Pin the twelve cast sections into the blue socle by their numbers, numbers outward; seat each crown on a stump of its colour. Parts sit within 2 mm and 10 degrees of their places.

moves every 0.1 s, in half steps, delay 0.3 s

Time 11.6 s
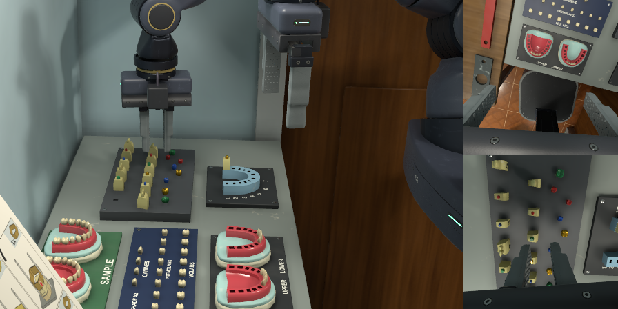C524 R472628548500600500599500512024e533522569 L519578469500600500480500598110e590496447

hold
hold
hold
R502510499
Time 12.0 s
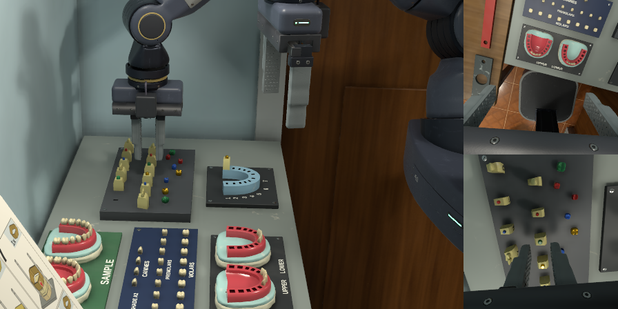C524 R470631547501600500600499502024e530526566 L519578469500600500480500598110e591496447

R504522499
R504528501
R503524501
R502518499
R502510499499500503497
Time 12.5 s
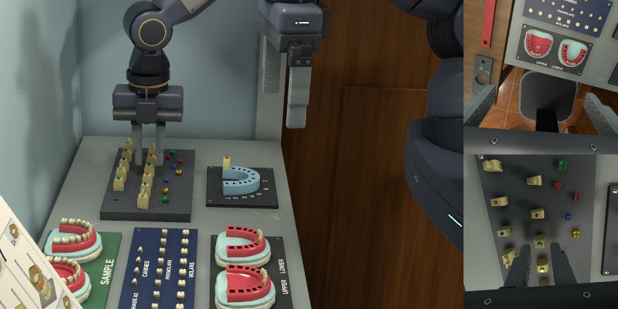C524 R470634547501600500600499503024e529527566 L519578469500600500480500598110e591496447

R502504499
R502500499500500500500
hold
R502498499500500500497
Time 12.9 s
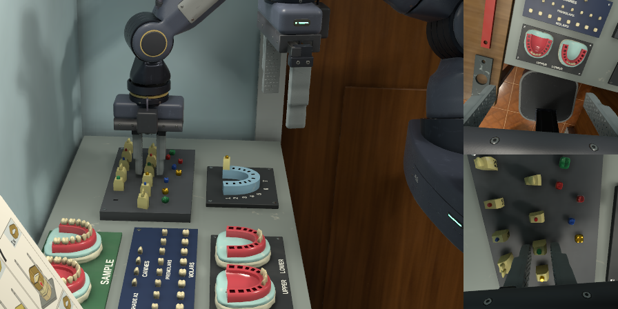C524 R470638547500600500600500503024e528529566 L519578469500600500480500598110e590496447

hold
R502498499500500500497
R502498499
R502496499
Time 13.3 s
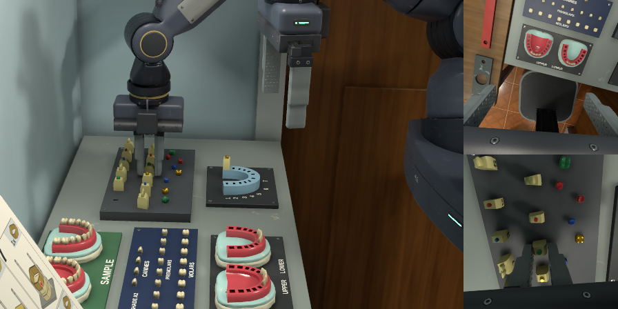C524 R470638547500600500600500503018e528529566 L519578469500600500480500598110e591496447

R502484499e503498510
R504468501500498500500e509488510
R511448503500488500500e521472512
R525434505500474500500
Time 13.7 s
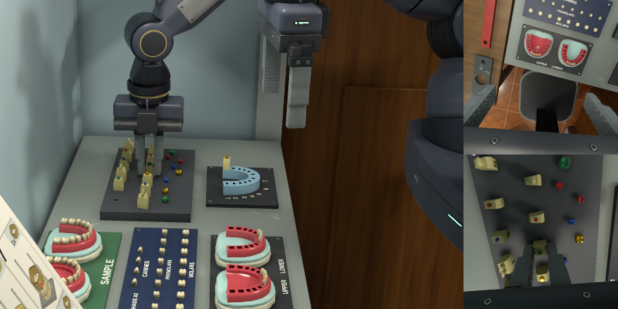C524 R470637547500600500600500503016e528529566 L519578469500600500480500598110e591496447

R542440508500454500500
R560458510500436500500
R567480513500428500500
R569492514500426500500
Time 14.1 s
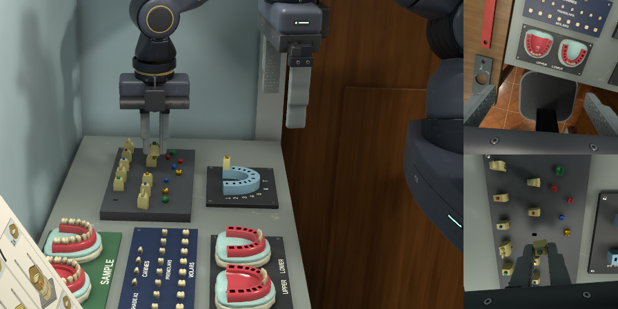C524 R473627548500600500599500516016e532523569 L519578469500600500480500598110e591496447

R569498514500426500500
R567498513500426500500
R567500513499426498500
R569502512499426498500
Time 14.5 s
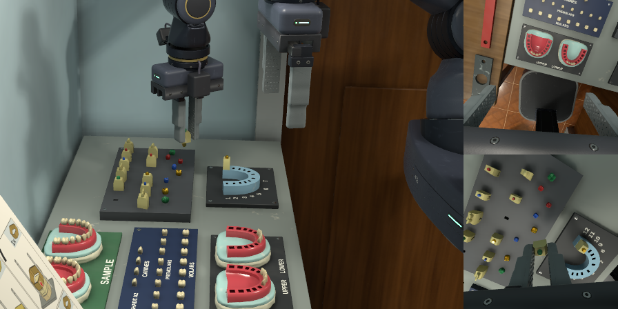C524 R487623550499600500578500563016e541515576 L519578469500600500480500598110e591496447

R562508512500432500500e525490532
R555514510500440500500
R538522507500458500500
R522524504500478500500
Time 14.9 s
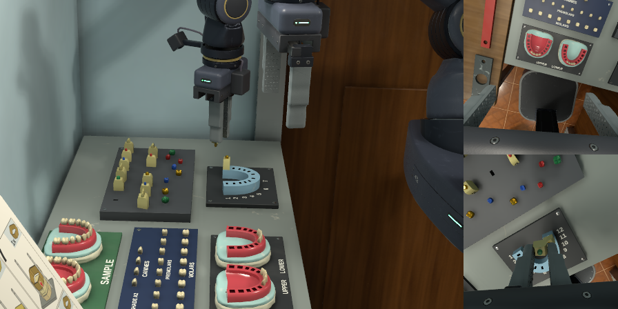C524 R501623553500600500535500594016e548510582 L519578469500600500480500598110e590496447

R509516501
R504506501
hold
hold
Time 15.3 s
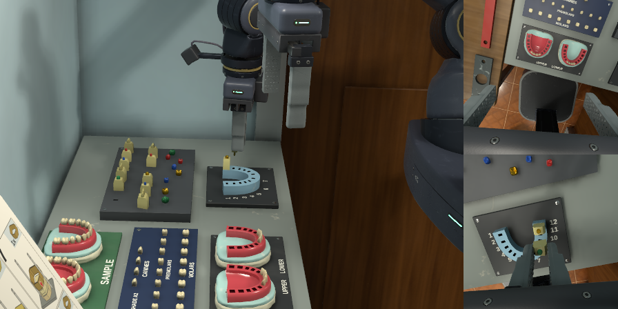C524 R507628555500600500510500600016e550510586 L519578469500600500480500598110e590496447

R500510500499498498500
R499522498
R497524499501500497500
R498520501
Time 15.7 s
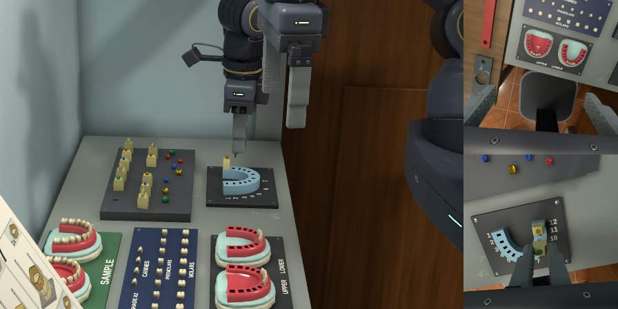C524 R508629555500600500510500600016e549511586 L519578469500600500480500598110e590496447

R500516500500500500500
R502514499
R502512499
R502510499
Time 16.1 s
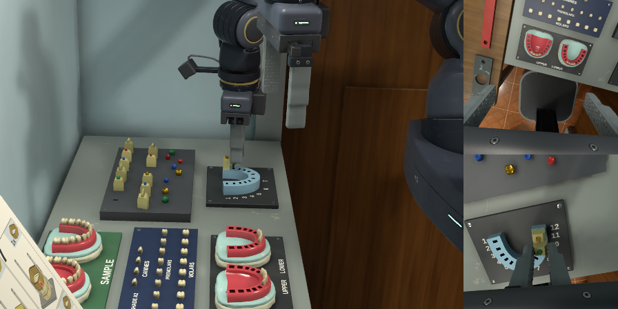C524 R507634555502600500509500600016e545514585 L519578469500600500480500598110e590496447

hold
hold
R502502499500500500507
hold
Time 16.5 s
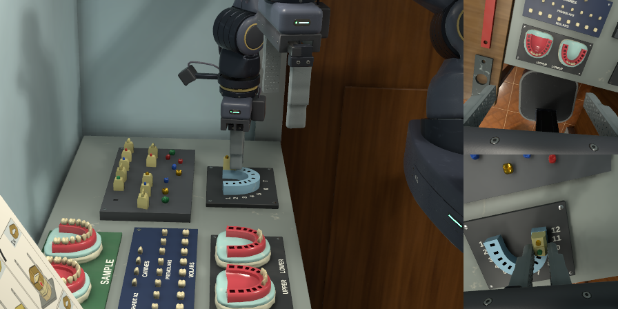C524 R507636555501600500509500600016e543515585 L519578469500600500480500598110e590496447

hold
hold
hold
hold
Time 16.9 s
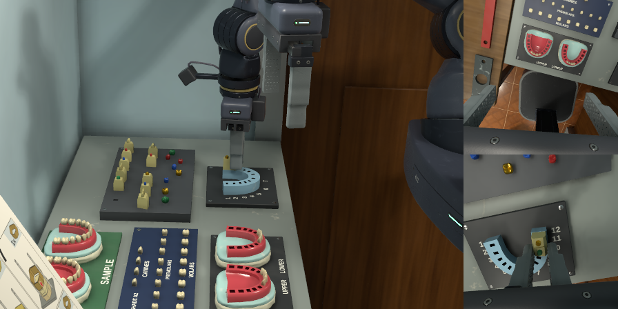C524 R507636555501600500509500600016e543515584 L519578469500600500480500598110e590496447

R503490501
R502478499
R494464500500506500500
R480452502500518500500
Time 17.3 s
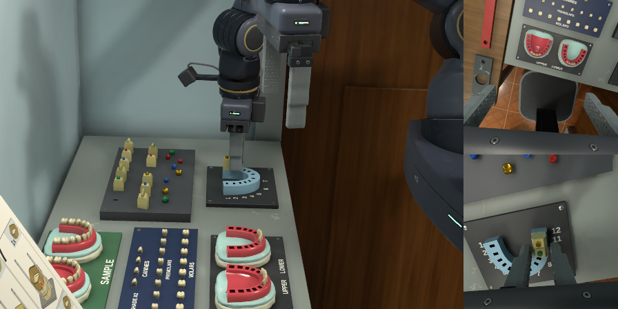C524 R507636555501600500509500600023e543515584 L519578469500600500480500598110e590496447

R458454505500538500500
R433470508502558499500
R417486509502572499500
R411496511503578501500e460530481
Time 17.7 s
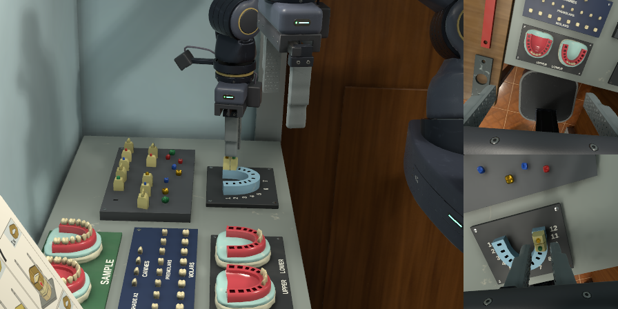C524 R504629555501600500518500598023e547513585 L519578469500600500480500598110e590496447

R413498511501576502500
R414500512501576502500
R413498511503576501500
R415500510503576501500
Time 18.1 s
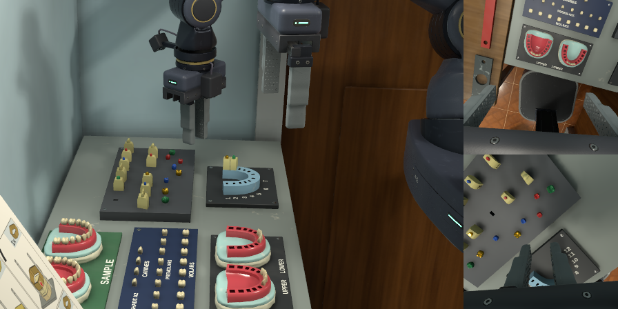C524 R487626557502600500564499576023e542516582 L519578469500600500480500598110e590496447

R419504509501570502500
R432512509501560502500
R450516507501544502500
R472522505501526502500
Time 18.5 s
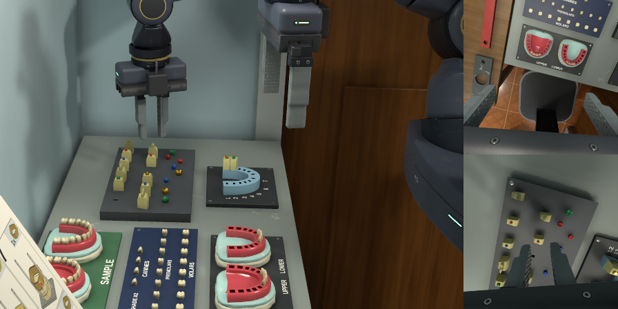C524 R468626559502600500595498531023e533524576 L519578469500600500480500598110e591496447

R489518504501512504500
R498508501
hold
R502498499
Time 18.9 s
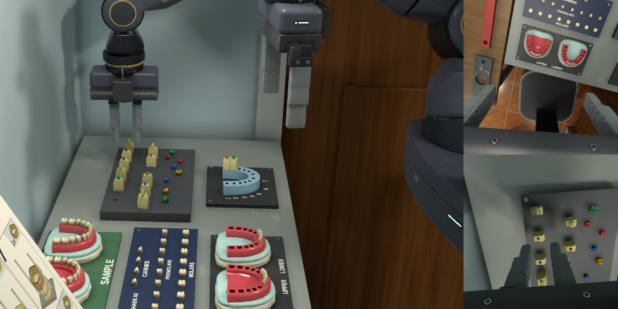C524 R459630561501600500600499504023e526533572 L519578469500600500480500598110e591496447

hold
R502506499
R502516499
R502524499
R503526501
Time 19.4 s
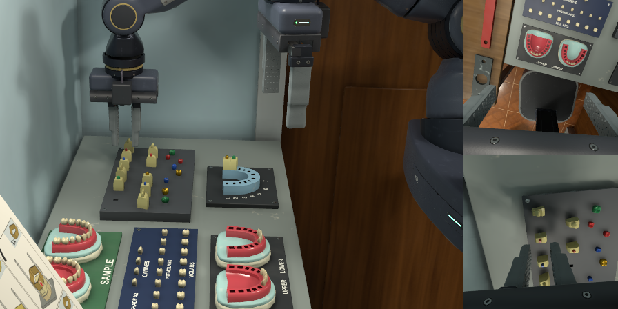C524 R458631561500600500600500503023e526534572 L519578469500600500480500598110e591496447

R503522501
R504516499
R502506499498500501497
hold
